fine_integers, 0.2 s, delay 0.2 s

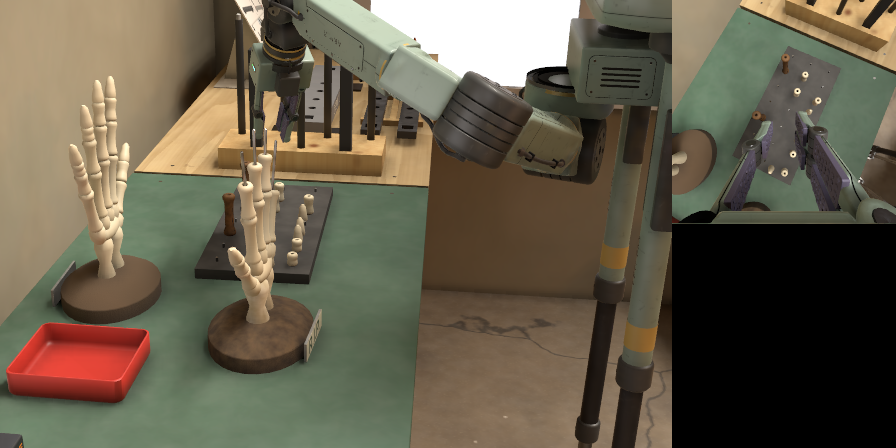R 682 4 1012, 21 -36 -91, -89 -46 -2, 28. Base. Camera 386 1456 1491, 12 -91 -40, -99 -14 1
68237,365,101214,24585,-15022,5570,2841,0,0,0

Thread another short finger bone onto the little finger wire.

69570,-7081,94800,24648,-14313,5986,2842,6,2,-1
